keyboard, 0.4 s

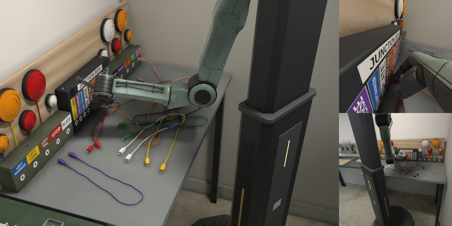R -307 828 1370, -44 87 23, 36 -6 93, 0, tips 19 43 148, 22 70 150, 8 54 76, -13 52 67. Base. Camera 880, -1 54 84, 100 1 0

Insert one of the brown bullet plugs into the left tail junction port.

> a5
